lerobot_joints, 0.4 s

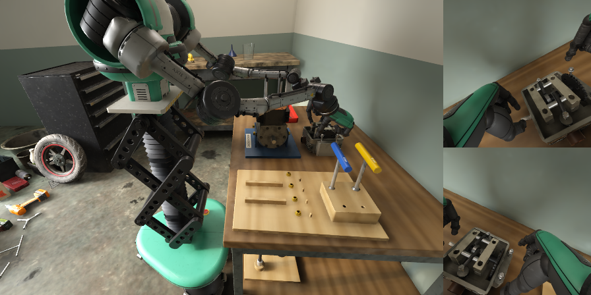R joints 48 7 -43 57 27 -51 38, 641 -7 865, -1 30 -95, 100 1 -1, 62, tips 15 -6 125, 15 99 126, 6 43 74, -10 40 66, -21 39 59. L joints 42 23 -38 66 34 -50 27, 633 164 841, 1 -21 -98, -100 -1 -1, 11, tips 15 -28 124, 15 -65 125, 6 -43 75, -10 -40 66, -21 -39 60. Torso joints 333. Base. Camera 313 -736 1242, -11 85 -51, 99 9 -6
{"right_j1.pos": 48.2, "right_j2.pos": 6.6, "right_j3.pos": -43.2, "right_j4.pos": 57.1, "right_j5.pos": 26.6, "right_j6.pos": -51.1, "right_j7.pos": 38.4, "right_grip.pos": 65, "right_thumb_x.pos": 14.9, "right_thumb_y.pos": -5.7, "right_thumb_z.pos": 124.7, "right_index_x.pos": 14.8, "right_index_y.pos": 99.0, "right_index_z.pos": 125.8, "right_middle_x.pos": 6.1, "right_middle_y.pos": 43.5, "right_middle_z.pos": 74.2, "right_ring_x.pos": -9.7, "right_ring_y.pos": 39.9, "right_ring_z.pos": 65.6, "right_little_x.pos": -21.4, "right_little_y.pos": 39.1, "right_little_z.pos": 59.2, "left_j1.pos": 41.5, "left_j2.pos": 23.1, "left_j3.pos": -38.2, "left_j4.pos": 65.6, "left_j5.pos": 34.3, "left_j6.pos": -50.1, "left_j7.pos": 27.2, "left_grip.pos": 12, "left_thumb_x.pos": 14.9, "left_thumb_y.pos": -28.1, "left_thumb_z.pos": 124.0, "left_index_x.pos": 15.2, "left_index_y.pos": -64.9, "left_index_z.pos": 125.4, "left_middle_x.pos": 6.3, "left_middle_y.pos": -43.4, "left_middle_z.pos": 74.5, "left_ring_x.pos": -9.9, "left_ring_y.pos": -40.1, "left_ring_z.pos": 66.3, "left_little_x.pos": -21.5, "left_little_y.pos": -39.1, "left_little_z.pos": 59.7, "t1.pos": 333.5, "forward.pos": 0.0, "left.pos": 0.0, "turn_left.pos": 0.0}

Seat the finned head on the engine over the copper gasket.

{"right_j1.pos": 47.5, "right_j2.pos": 5.0, "right_j3.pos": -43.5, "right_j4.pos": 52.3, "right_j5.pos": 26.5, "right_j6.pos": -46.6, "right_j7.pos": 37.4, "right_grip.pos": 64, "right_thumb_x.pos": 15.0, "right_thumb_y.pos": -5.7, "right_thumb_z.pos": 124.7, "right_index_x.pos": 14.9, "right_index_y.pos": 98.9, "right_index_z.pos": 125.9, "right_middle_x.pos": 6.1, "right_middle_y.pos": 43.6, "right_middle_z.pos": 73.5, "right_ring_x.pos": -9.8, "right_ring_y.pos": 40.0, "right_ring_z.pos": 65.2, "right_little_x.pos": -21.1, "right_little_y.pos": 39.2, "right_little_z.pos": 59.0, "left_j1.pos": 41.6, "left_j2.pos": 21.0, "left_j3.pos": -38.7, "left_j4.pos": 60.3, "left_j5.pos": 35.1, "left_j6.pos": -46.6, "left_j7.pos": 25.2, "left_grip.pos": 12, "left_thumb_x.pos": 14.9, "left_thumb_y.pos": -27.7, "left_thumb_z.pos": 124.2, "left_index_x.pos": 15.0, "left_index_y.pos": -65.3, "left_index_z.pos": 125.5, "left_middle_x.pos": 6.2, "left_middle_y.pos": -43.3, "left_middle_z.pos": 74.7, "left_ring_x.pos": -10.2, "left_ring_y.pos": -40.2, "left_ring_z.pos": 65.7, "left_little_x.pos": -21.1, "left_little_y.pos": -38.5, "left_little_z.pos": 59.2, "t1.pos": 333.5, "forward.pos": 0.1, "left.pos": 0.1, "turn_left.pos": 0.0}
